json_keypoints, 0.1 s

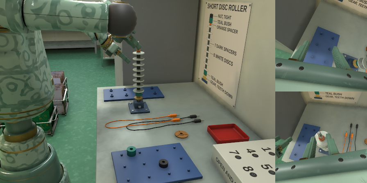R 506 40 306, 69 23 -69, 32 -95 1, 28. L 514 256 195, 72 2 -69, 3 -100 1, 63. Base. Camera 211 -945 501, 27 89 -37, 96 -29 0
{"right": {"points": [423.7, 13.0, 388.7, 498.4, 62.8, 305.6, 513.7, 17.5, 305.9]}, "left": {"points": [427.5, 254.0, 278.0, 515.2, 214.5, 195.1, 512.8, 297.4, 194.6]}, "base": [0.0, 0.0, 0.000]}

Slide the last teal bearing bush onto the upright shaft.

{"right": {"points": [400.4, -5.3, 392.0, 476.3, 42.5, 308.8, 490.3, -3.1, 309.1]}, "left": {"points": [427.3, 253.9, 278.1, 515.0, 214.4, 195.2, 512.6, 297.4, 194.8]}}
